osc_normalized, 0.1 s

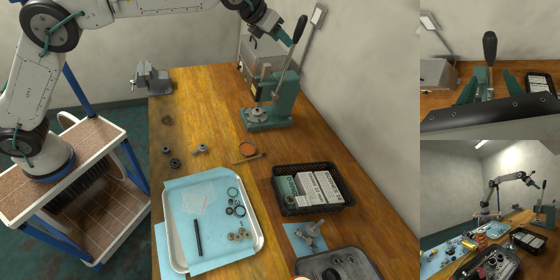R 852 593 1256, 54 55 -64, 79 -59 16, 56. Camera 1032 -82 1557, -36 54 -76, 83 55 0

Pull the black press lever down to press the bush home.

[0.098, 0.095, 0.027, 0.045, -0.040, 0.000, 0.16]
